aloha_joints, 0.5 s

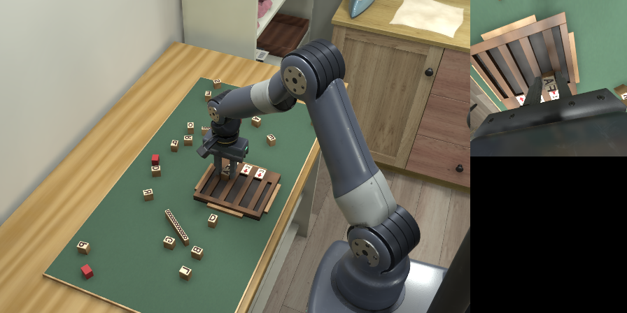R joints 28 43 85 0 51 -115, 476 -225 52, 0 0 -100, 100 -7 0, 30. Torso joints 528. Base. Camera 141 713 1079, 22 -68 -70, -95 -32 1
[0.496, 0.757, 1.489, -0.002, 0.892, -1.999, 0.27, 0.528, 0.000, 0.000, 0.000]

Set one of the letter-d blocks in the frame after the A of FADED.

[0.429, 0.654, 1.548, -0.005, 0.936, -1.570, 0.32, 0.528, 0.000, 0.000, 0.000]
